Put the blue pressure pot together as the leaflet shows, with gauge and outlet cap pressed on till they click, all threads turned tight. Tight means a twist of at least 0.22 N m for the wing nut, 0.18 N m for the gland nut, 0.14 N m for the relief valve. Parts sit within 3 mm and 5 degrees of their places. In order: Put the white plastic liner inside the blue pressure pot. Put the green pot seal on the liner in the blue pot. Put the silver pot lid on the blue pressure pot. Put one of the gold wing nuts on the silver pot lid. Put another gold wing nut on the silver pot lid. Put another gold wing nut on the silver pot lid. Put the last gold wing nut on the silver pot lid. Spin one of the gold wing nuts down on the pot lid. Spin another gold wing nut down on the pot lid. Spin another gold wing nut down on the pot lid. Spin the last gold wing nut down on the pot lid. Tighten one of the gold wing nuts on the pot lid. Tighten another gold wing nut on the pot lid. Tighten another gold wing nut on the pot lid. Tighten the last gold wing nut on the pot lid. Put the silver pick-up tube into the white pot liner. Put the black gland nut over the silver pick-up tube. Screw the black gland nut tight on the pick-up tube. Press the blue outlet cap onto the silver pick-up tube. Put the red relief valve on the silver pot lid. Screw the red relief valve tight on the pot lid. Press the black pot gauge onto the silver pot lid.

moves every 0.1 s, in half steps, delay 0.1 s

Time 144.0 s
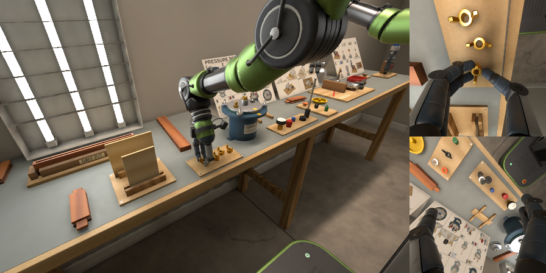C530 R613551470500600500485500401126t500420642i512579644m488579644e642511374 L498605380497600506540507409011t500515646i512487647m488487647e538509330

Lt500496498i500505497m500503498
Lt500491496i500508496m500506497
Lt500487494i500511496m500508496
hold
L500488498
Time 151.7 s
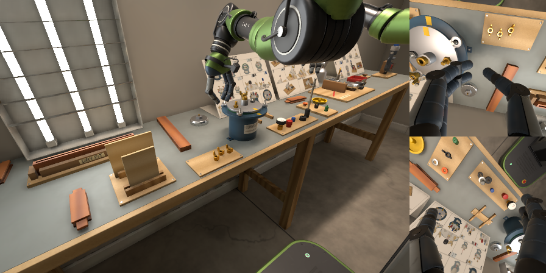C530 R613551470500600500485500401126t500420642i512579644m488579644e642511374 L513563409509599507419512443017t500518645i512483647m488483646e545509334

L469524364495516507500
L478556386495514507500
L488592423
L494618458
L498626482
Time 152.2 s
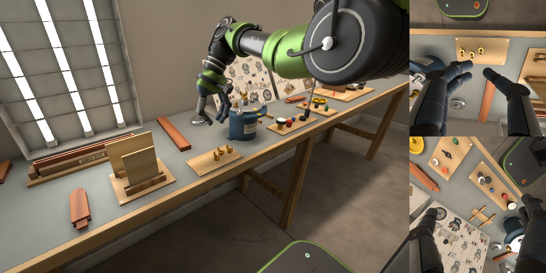C530 R613550470500600500485500401126t500420642i512579644m488579644e642511374 L507576385507600503413508452017t500518645i512483647m488483646e551511312

L501616492
L502592496
L502562498
L502532498
hold
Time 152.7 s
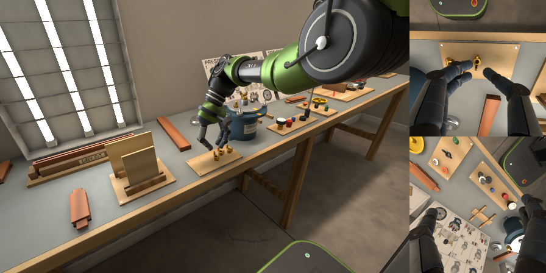C530 R613551470500600500485500401126t500420642i512579644m488579644e642511374 L507594384507600503413507452017t500518645i512483647m488483646e550511314

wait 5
L502500500
hold
hold
hold
L500514498500502500500
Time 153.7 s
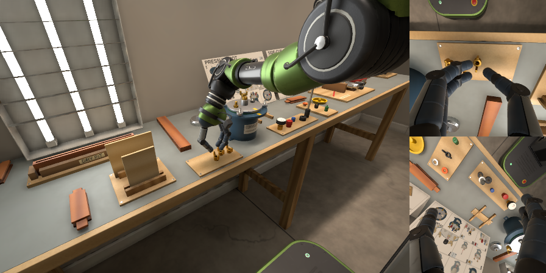C530 R613551470500600500485500401126t500420642i512579644m488579644e642511374 L507595384506600503413507452017t500518645i512483647m488483646e549511315

L500528498500504500500
L500536498
L500536500
L500534500
L500528498
